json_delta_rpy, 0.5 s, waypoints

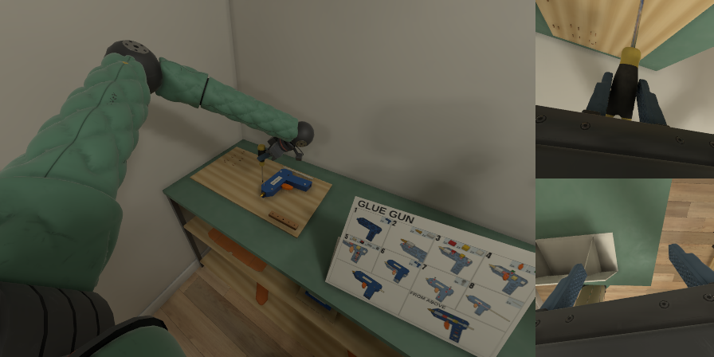R 644 -560 1168, 0 0 -100, 0 -100 0, 110. L 793 286 1010, 9 75 -65, -99 10 -3, 33. Base. Head 20 40. Camera 143 25 1480, 71 26 -65, 34 -94 -1

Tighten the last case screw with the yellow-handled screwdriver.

{"right": {"position": {"x": 1.0, "y": -0.3, "z": -0.8}}, "left": {"position": {"x": 2.3, "y": -6.0, "z": -12.9}, "rotation": {"roll": 0.0, "pitch": 0.0, "yaw": 7.4}, "grip": 0.17}}
